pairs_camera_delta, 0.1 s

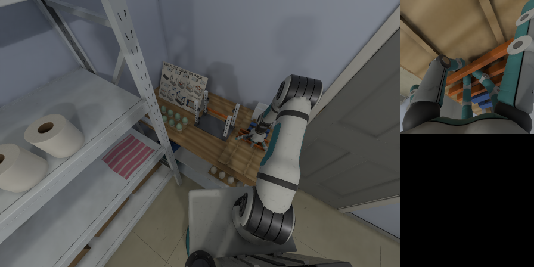R 366 69 1062, 0 57 82, 54 -69 47, 23, tips 0 -20 146, 112 -37 130, 11 15 146, -12 15 146, -112 -36 129. Base. Camera 952, 0 -57 -82

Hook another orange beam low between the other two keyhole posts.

position x=+0 y=+2 z=+2 rotation rx=-0.3 ry=-0.2 rz=+0.1 grip=+1 thumb thumb_x=+0 thumb_y=+0 thumb_z=+0 index index_x=+0 index_y=+0 index_z=+0 middle middle_x=+0 middle_y=+1 middle_z=+0 ring ring_x=+0 ring_y=+0 ring_z=+0 little little_x=+1 little_y=+0 little_z=+1
